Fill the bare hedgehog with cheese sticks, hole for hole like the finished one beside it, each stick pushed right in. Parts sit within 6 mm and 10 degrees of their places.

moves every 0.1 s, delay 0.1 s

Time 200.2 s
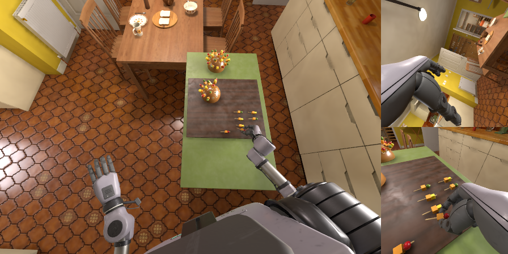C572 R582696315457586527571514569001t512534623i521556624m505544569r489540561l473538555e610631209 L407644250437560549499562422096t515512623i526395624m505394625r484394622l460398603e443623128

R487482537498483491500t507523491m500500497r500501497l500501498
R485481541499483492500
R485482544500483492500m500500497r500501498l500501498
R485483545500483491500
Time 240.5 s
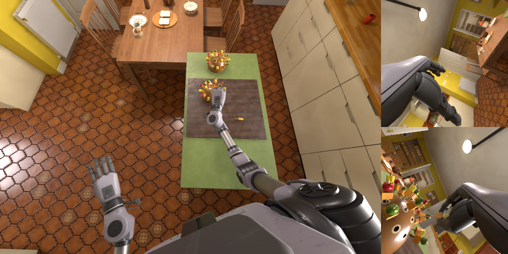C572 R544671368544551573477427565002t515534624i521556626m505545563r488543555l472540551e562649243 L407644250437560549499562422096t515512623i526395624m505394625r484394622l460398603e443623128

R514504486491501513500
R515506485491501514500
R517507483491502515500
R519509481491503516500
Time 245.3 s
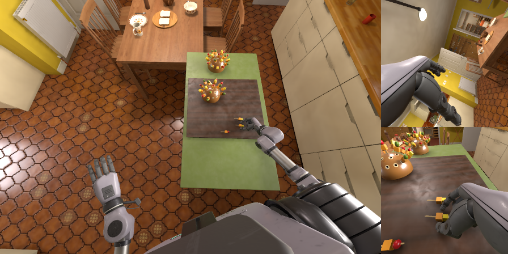C572 R584703321443582508537517591018t515524624i522568626m505545569r489541561l473538557e619626221 L407644250437560549499562422096t515512623i526395624m505394625r484394622l460398603e443623128

R501497500m500499504
R503492500
R506487500r500500501
R507484499
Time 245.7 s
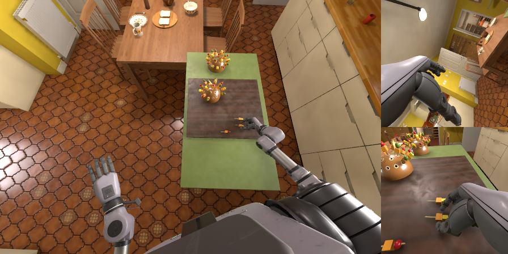C572 R585700321443582508537517591015t515525625i522567626m505544574r489540565l473538559e622623222 L407644250437560549499562422096t515512623i526395624m505394625r484394622l460398603e443623128

R505486500
R503494500
hold
R500500499
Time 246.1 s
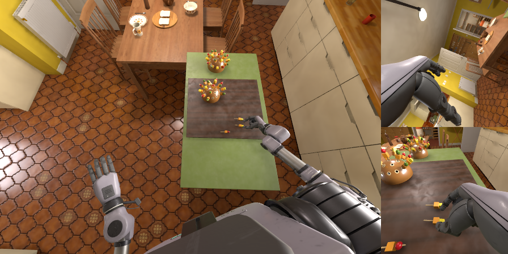C572 R587696321443582508537517591015t515525625i522567626m505544574r489540566l473538559e626618223 L407644250437561549499562422096t515512623i526395624m505394625r484394622l460398603e443623128

hold
hold
R497507499500504500500
R494515499500507500500
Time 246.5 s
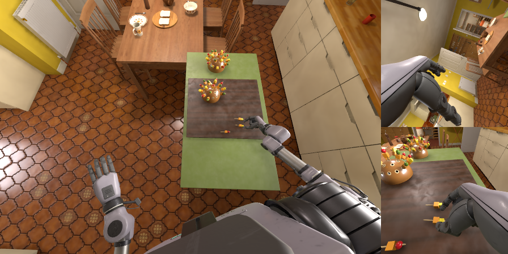C572 R587696321443582508538517591015t515525625i522567626m505544574r489540566l473538559e624620222 L408644250437561549499562422096t515512623i526395624m505394625r484394622l460398603e443623128

R492516499500505500500
R494512500t500503500i500498500
R497507501t500507500i499495500
R499504500
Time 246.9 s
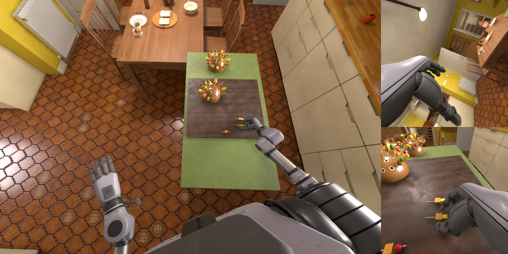C572 R584702321444582512543517589013t515527625i522566626m505544574r489540566l473538559e618627219 L408644250437560549499562422096t515512623i526395624m505394625r484394622l460398603e443623128

R500502500t500506500i499495500
R500502500t500506500i499494500
Rt500506500
R500501500t501505498i500495498
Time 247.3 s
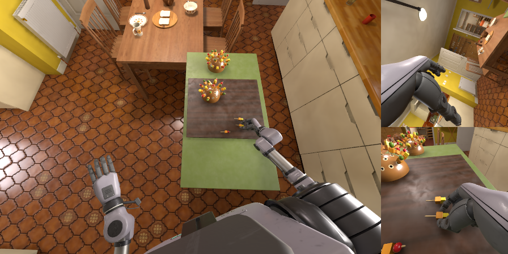C572 R584703321444582512543517589004t515533625i522561626m505544574r489540566l473538559e617628219 L407644250437560549499562422096t515512623i526395624m505394625r484394622l460398603e443623128

Rt502515494i499486494m500500498r500500498l500500498
R500499500t503524489i498477489m500500497r500500497
R500495500t504527489i498475488m500500497l500500497
R499491501i498475488m500500497r500500497
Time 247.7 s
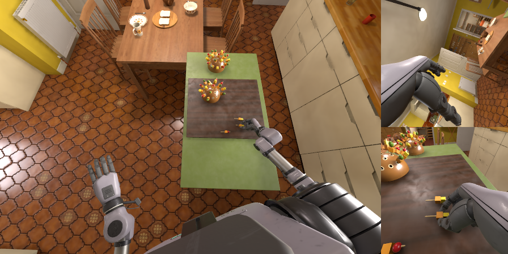C572 R584703321444582512543517589000t513537623i522559625m505544572r489540564l473538558e617627219 L407644250437560549499562422096t515512623i526395624m505394625r484394622l460398603e443623128

R496489504502499496500t506524490m500500497r500500497l500500498
R492489507504498491500t507523490m500500497l500500498
R487489511506498487500m500500497r500500497l500500498
R484489514508498485500
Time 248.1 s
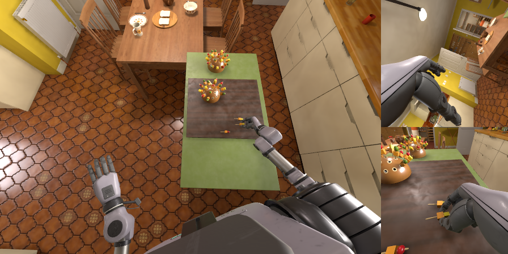C572 R582698323451586514543510590000t511537623i521559625m505544568r489540561l473538555e614630219 L407644250437560549499562422096t515512623i526395624m505394625r484394622l460398603e443623128

R481489517509497484500t508523490m500500497r500501497l500501498
R480490518510497484500
R478490520510497484500i498475487m500500497r500501498l500501498
R477490520510498483500
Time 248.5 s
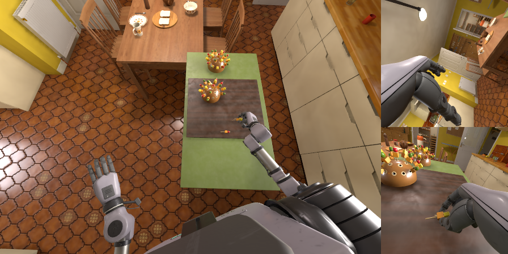C572 R575694331472593525539487591000t512537623i522559625m505544565r488541557l473539553e598640219 L408644250437560549499562422096t515512623i526395624m505394625r484394622l460398603e443623128

R477489521510498484500
R478490522510497484500t509524490i498475488m500501499r500501499l500501499
R478490523510497483500
R477490523509497483500
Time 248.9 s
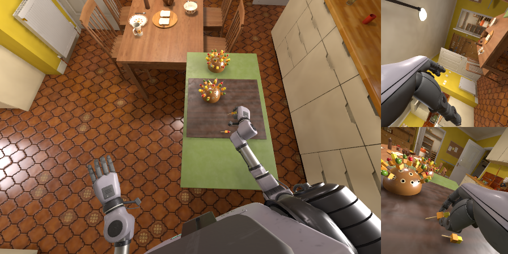C572 R566689341495592538529465589000t513537623i521559625m505545563r488542556l472539551e580648223 L408644250437560549499562422096t515512623i526395624m505394625r484394622l460398603e443623128

R478490523509496484500
R478489523509496484500
R479490523509496484500
R478491522508496484500
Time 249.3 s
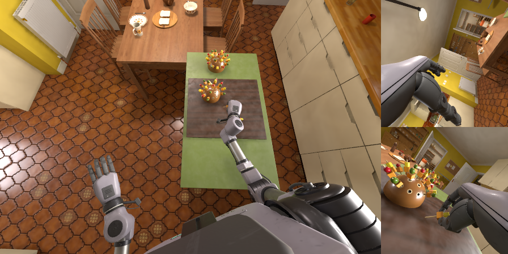C572 R557684351515585550514448585000t514537624i521559625m505545563r488542556l472540551e569650230 L408644250437560549499562422096t515512623i526395624m505394625r484394622l460398603e443623128

R480491521508496483500
R481491521508497483500
R482493520508497483500
R483493518509497484500
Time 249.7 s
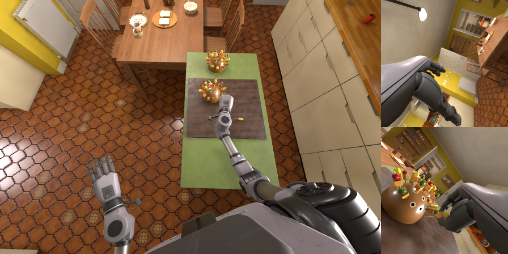C572 R549680361533573560495438578000t514536624i521559625m505545563r488542556l472540551e562650239 L408644250437560549499562422096t515512623i526395624m505394625r484394622l460398603e443623128

R486495516509497485500
R488496514508497485500
R490497511507498487500
R492498509506498491500
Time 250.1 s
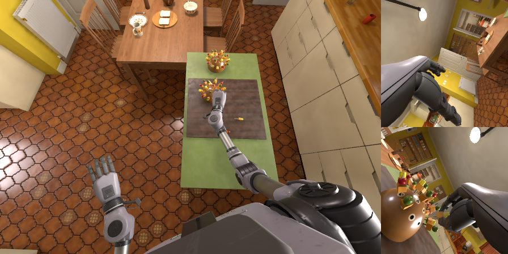C572 R543678368546555570477432569000t514536624i521559625m505545563r488542556l472540551e560649247 L408644250437560549499562422096t515512623i526395624m505394625r484394622l460398603e443623128

R496499505504499495500
hold
hold
R501500501502499503500
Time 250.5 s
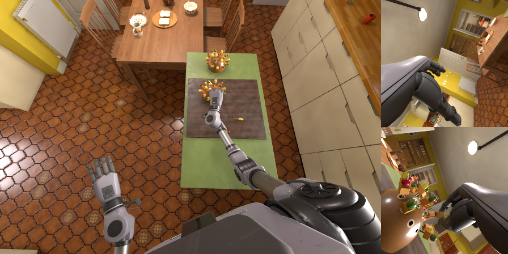C572 R542677370549549573471430566000t514536624i521559625m505545563r488542556l472540551e559649248 L407644250437560549499562422096t515512623i526395624m505394625r484394622l460398603e443623128

R501500502504499504500
R500502502503500503500
R498504502
R498505502
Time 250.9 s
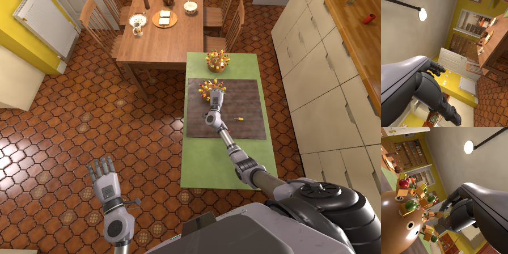C572 R542678371546548575474427563000t514536624i521559625m505545563r488542556l472540551e560648250 L407644250437560549499562422096t515512623i526395624m505394625r484394622l460398603e443623128

R499505502
R499503501
hold
Rt509524490i498474487r500501500l500501500
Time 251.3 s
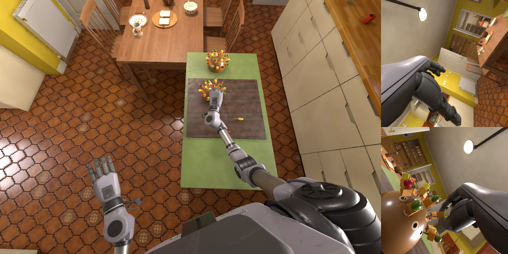C572 R541679371546548575474427563000t513537624i521559625m505545563r488542556l472540551e559648251 L408644250437561549499562422096t515512623i526395624m505394625r484394622l460398603e443623128

hold
R500502501
R499503501
R499504501
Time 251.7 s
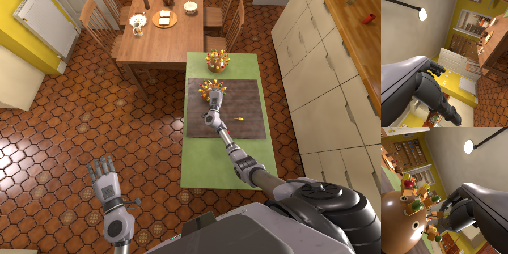C572 R541679372546548575474427563000t514536624i521559625m505545563r488543556l472541551e559648251 L408644250437561549499562422096t515512623i526395624m505394625r484394622l460398603e443623128

R498506501
R498508502
R498510502
R498510501
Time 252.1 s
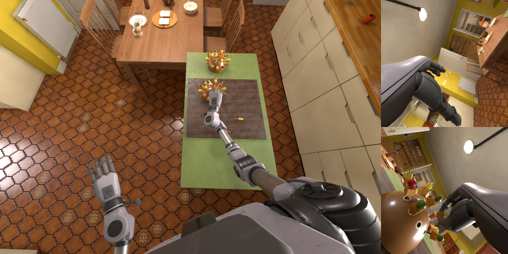C572 R540681372546547575474426563000t514537624i521559625m505545563r488543556l472541551e558647253 L408644250437560549499562422096t515512623i526395624m505394625r484394622l460398603e443623128

R498507501
hold
hold
hold
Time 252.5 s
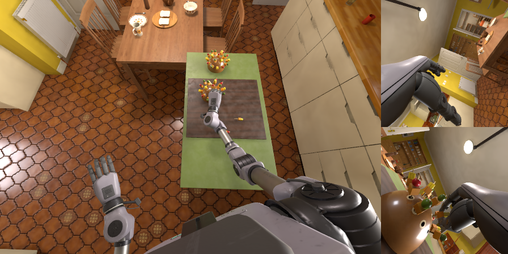C572 R540682372546547575474426562000t514537624i522559625m505545563r488543556l472541551e558647253 L408644250437561549499562422096t515512623i526395624m505394625r484394622l460398603e443623128

R500504500t505512496i499486495
R500503500t501500500i500499500
R500501500t500499500i500501500
R500499500
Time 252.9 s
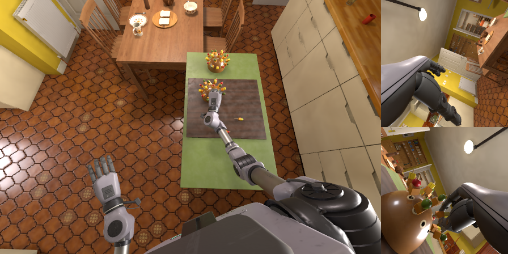C572 R540682372546548575474427563003t513535624i522561626m505545563r488543556l472541551e558647253 L407644250437560549499562422096t515512623i526395624m505394625r484394622l460398603e443623128

R501498500t501499500i500500499
R501498500
R500497498t500496500i500504500m500500501
R498495494t501493500i501505500m500499505r500498504l500498504
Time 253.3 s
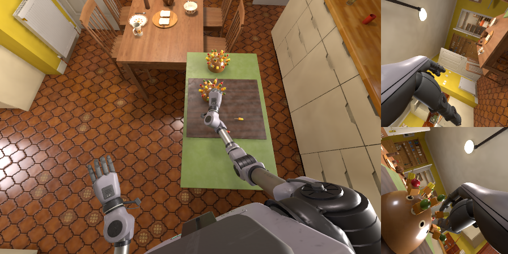C572 R540681372546548575474427563006t514533624i522563625m505545563r488543556l472541551e559648252 L408643250437560549499562422096t515512623i526395624m505394625r484394622l460398603e443622128

R495493490m500498507r500499505l500499504
R494492488t501497500i500501500m500498508r500499505l500499504
R496492486497500503500i500499500m500500506r500499505l500499504
R500493483494500507500t500498500i500501500r500499505l500499504
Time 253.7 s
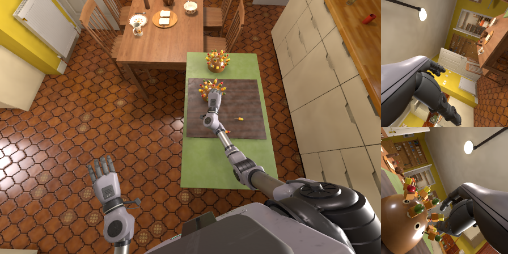C572 R538678367545550574476428564012t514528624i522566625m505543572r488541562l473539556e558649246 L407644250437560549499562422096t515512623i526395624m505394625r484394622l460398603e443623128

R504495481491500510500m500501502r500499504l500499503
R508497479490500513500l500499502
R510500478490500514500m500500501
R511502477489501515500
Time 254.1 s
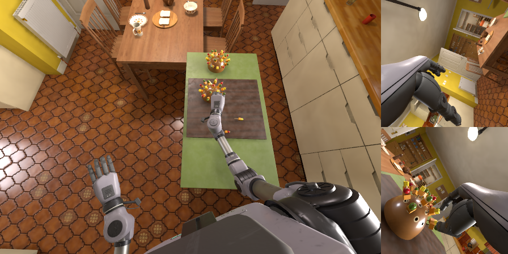C572 R541677358534568565488434574015t514526624i522567625m505544574r489540566l473538559e559651234 L407644250437561549499562422096t515512623i526395624m505394625r484394622l460398603e443623128

R513504477489501515500
R515505476489502516500
R515506475490503516500
R514508475490503515500
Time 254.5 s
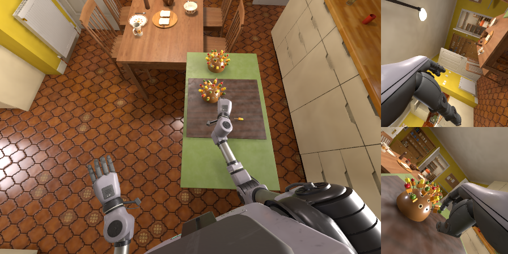C572 R546680347516583553504446584015t514526624i522567625m505544574r489540566l473537560e561650224 L408644250437561549499562422096t515512623i526395624m505394625r484394622l460398603e443623128

R514509474489503515500
R514509475488503514500
R513510474488503515500
R513510475489503515500
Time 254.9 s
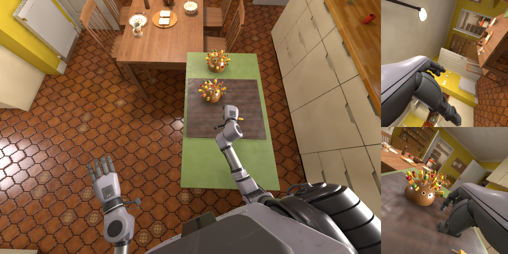C572 R551684335498593537518464591015t514526624i522567625m505544574r489540566l473537560e568649216 L407644250437561549499562422096t515512623i526395624m505394625r484394622l460398603e443622128

R513511475488503515500
R513511476488503515500
R512511477489502516500
R512511478490502516500
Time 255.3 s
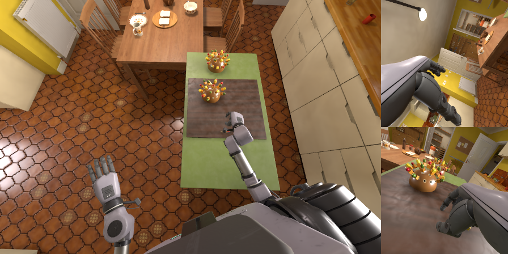C572 R556689323477595522528485595015t514526624i522567625m505544574r489540566l473537560e581646210 L407644250437561549499562422096t515512623i526395624m505394625r484394622l460398603e443622128

R512511479490502516500
R512511480490501516500
R510509483491501515500
R509508485492501515500
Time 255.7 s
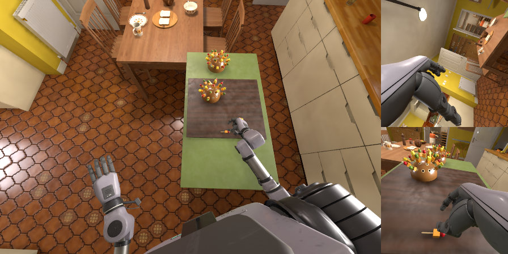C572 R560694314455589509531506595015t514526624i522567625m505544574r489540566l473537560e598638209 L408644250437561549499562422096t515512623i526395624m505394625r484394622l460398603e443622128

R507506488494500513500
R506505491495500510500
R504503495497500505500
R501501499
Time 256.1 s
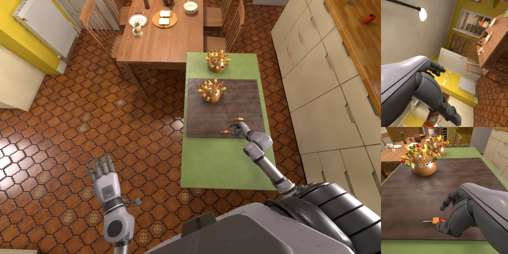C572 R562695310442582503530517594015t514526624i522567625m505544574r489540566l473537560e608632209 L408644250437561549499562422096t515512623i526395624m505394625r484394622l460398603e443623128

hold
hold
R496508500
R492515500
R491516500
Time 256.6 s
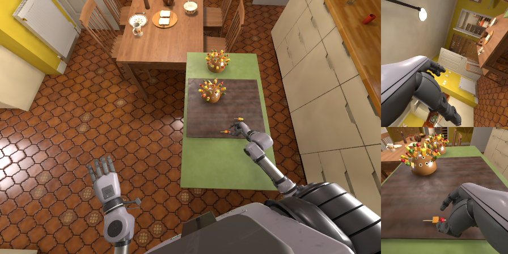C572 R561698310442582503530517594015t514526624i522567625m505544574r489540566l473537560e604635209 L408644250437561549499562422096t515512623i526395624m505394625r484394622l460398603e443623128

R494512500t501501500
R497508501t501504500i500496500
R499504501
R500502500i500496500
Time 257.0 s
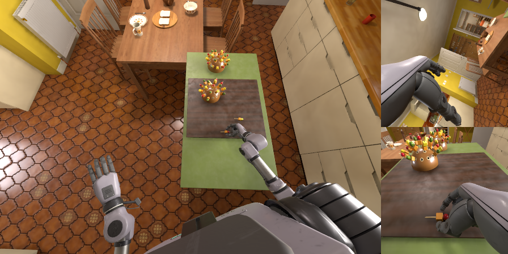C572 R558702310442582503529517594012t515528624i522566625m505544574r489540566l473537560e600637209 L407644250437560549499562422096t515512623i526395624m505394625r484394622l460398603e443623128

Rt500503500i500496500
R500501500i500496500
R500502500t500503500i500496500
R500501500t500503500i500496500
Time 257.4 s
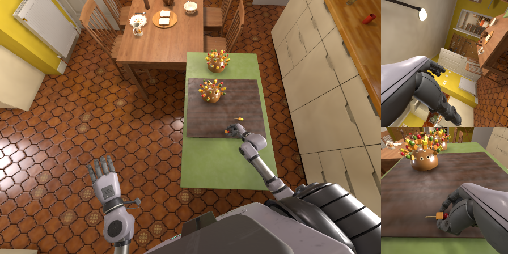C572 R559703310442582503530517594006t515531624i522561625m505544574r489540566l473537560e600638209 L407644250437560549499562422096t515512623i526395624m505394625r484394622l460398603e443623128

R500498500t500501500i500499500
R500495500t500508498i499492497m500500499r500500499l500500499
R499491501499500499500t502516495i499484493m500500497r500500497l500500497
R498490506498503497500t501511497i499489496
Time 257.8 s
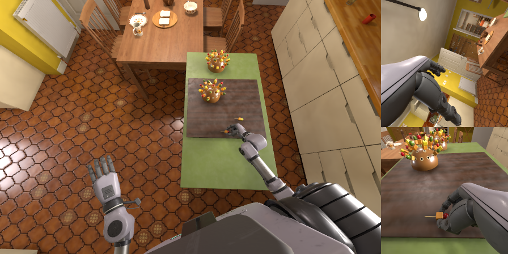C572 R559702310443582503530517594004t515533624i521559625m505544574r489540565l473537559e600637209 L407644250437561549499562422096t515512623i526395624m505394625r484394622l460398603e443623128

R497489512498507495500m500500497r500500497
R494490518498510493500t502510497m500500497r500500497l500500498
R493490523497512491500t503512497i499489496m500500497l500500498
R492490527496513490500t503514495i499486494m500500497r500500497l500500498
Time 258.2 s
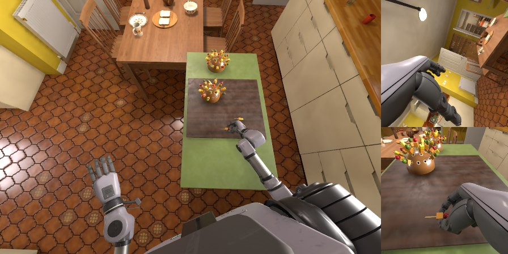C572 R557697316450587506542517589002t514534624i521558625m505544569r489541561l473537556e590643213 L408644250437560549499562422096t515512623i526395624m505394625r484394622l460398603e443623128

R493490530496515490500t503517494i499483493m500500497l500500498
R492490533496516491500t503519493i498481492m500500497r500501497l500501498
R492490534496516491500t504521492i498479490m500500497l500501498
R492491535496516490500t505523490i498476488m500500497r500501498l500501498
